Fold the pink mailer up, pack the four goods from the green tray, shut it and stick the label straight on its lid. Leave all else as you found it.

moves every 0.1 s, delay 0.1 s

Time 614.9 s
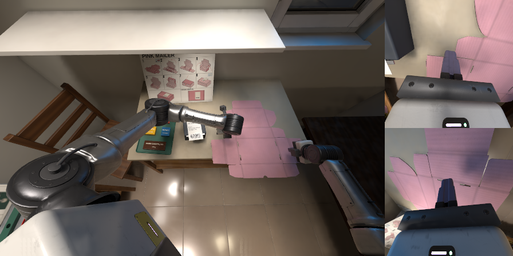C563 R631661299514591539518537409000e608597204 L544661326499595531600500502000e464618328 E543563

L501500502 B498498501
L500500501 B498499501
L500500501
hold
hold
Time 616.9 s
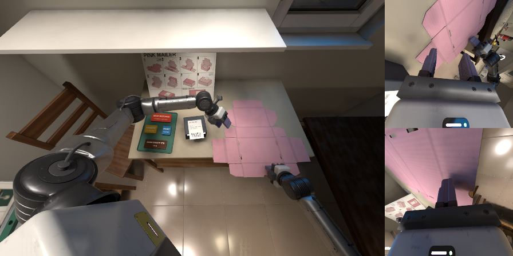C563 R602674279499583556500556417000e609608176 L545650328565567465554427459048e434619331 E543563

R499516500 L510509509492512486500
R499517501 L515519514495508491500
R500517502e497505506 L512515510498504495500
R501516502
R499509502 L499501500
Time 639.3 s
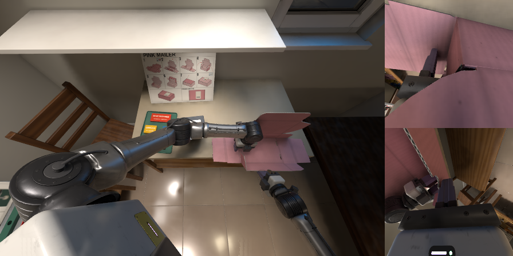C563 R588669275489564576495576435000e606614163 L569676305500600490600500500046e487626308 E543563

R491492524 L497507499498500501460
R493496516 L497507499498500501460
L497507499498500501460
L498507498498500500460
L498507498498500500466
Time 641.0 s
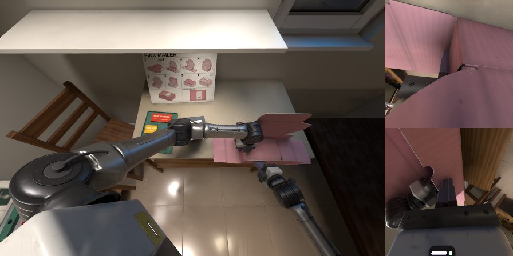C563 R586665282490564576493576435000e606615169 L570676304500600490600500499003e488626307 E543563

R505500485500502500500 L507507485498503500500 B503502513
R507501483500503500500 L508508482498504500500 B503502516
R509501481500503500500 L510508480498504500500 B503503518
R509501478500504500500 L511508478498504500500 B503503520
R509501477500504500500 L511508477498504500500 B504503521
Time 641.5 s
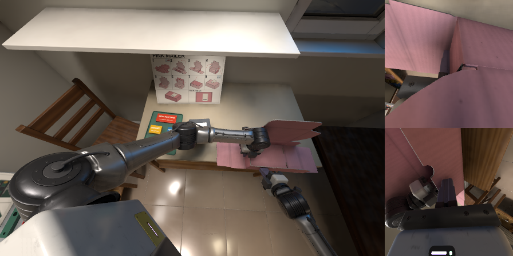C563 R590665274494564577490576436000e606614160 L576676296500600490600500493003e494625303 E543563

R509501475500504500500 L511508475498505500500 B505503522
R509501474500504500500 L511508474498505500500 B505504523
R509501474500505500500 L511508474498505500500 B504504523
R508501474500505500500 L510508474498505500500 B504503523
R507501474499504500500 L509508474498505500500e513496485 B505503523
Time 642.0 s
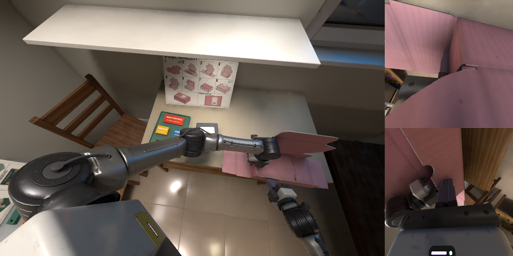C563 R595665261501563577485577437000e604612147 L582676285499600490599500485003e502624295 E543563

R507501474499504500500 L509508474498505501500 B505503523
R506501476500504501500 L508508476498504501500 B504503521
R505501478500504501500 L507508478498504500500 B504503520
R503501480500504500500 L505508479498504500500 B504502518
R503501482500503500500 L504508482498504501500 B503502516
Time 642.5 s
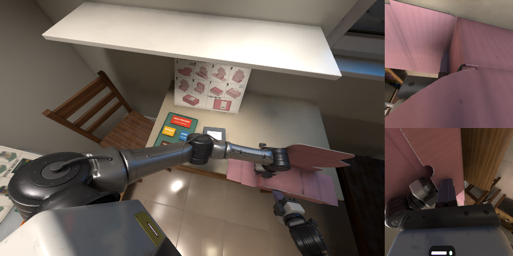C563 R598665248506564577480576438000e602608136 L588676273498600491597500477003e508621287 E543563

R502501485500502500500 L503508484 B502502514
R501501488500502500500 L501508487498502501500 B502501511
R500501491 L500508490498502501500 B502501509
R500501494 L499508493 B502501506
L497508496
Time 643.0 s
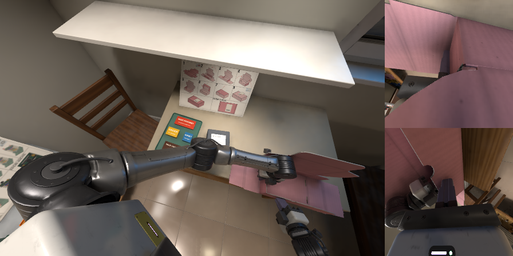C563 R600665242510564577478576439000e600605130 L590676267497600491596500473003e511620282 E543563

R499501500
hold
hold
R499500500 L499500500500500500500 E497500
E480499
E451499
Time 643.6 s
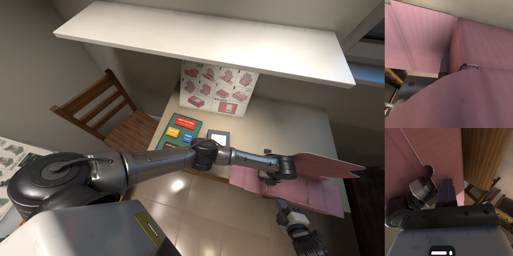C563 R600665242509564577478576439000e601605131 L590676267498600491596500474003e511620282 E543563

E417498
E387497
R500501499 E365496
E354495
L500501499 E356496
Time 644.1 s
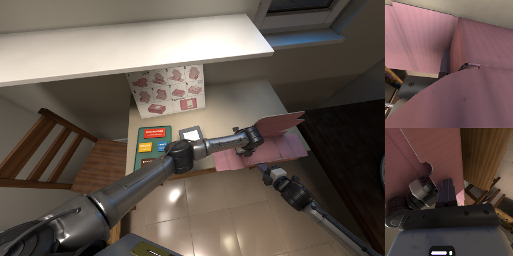C562 R583665288470564571511576436000e639605192 L563676305502600491597500524003e486620280 E514562

E371496
E397497
E431498
hold
hold
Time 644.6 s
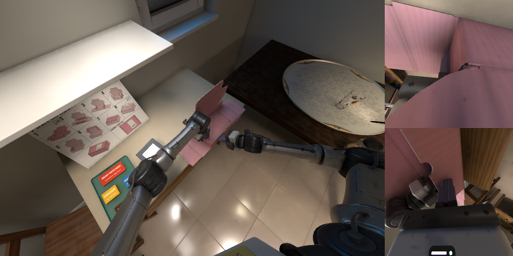C561 R539666324436564543544576453000e639605274 L513677327507600494567500574003e463621263 E480561

hold
hold
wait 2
R503500502500500500540
R520497510498500497540 L500504500499500499500
R537493520496500493540 L500507500498500498500
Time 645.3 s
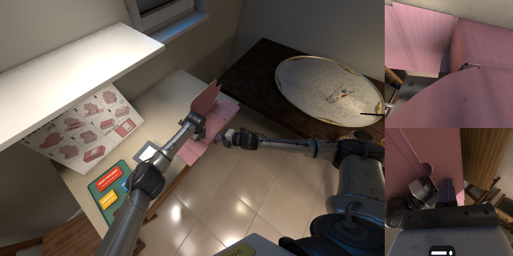C561 R537666325435564541546576454000e638605279 L510677327507600494565500576003e462621262 E478561

R543490529493500490540
R538489533491500487540
R534488536490500484538 L500507499498501498500
R535487538488500482500
R534487541487500482500
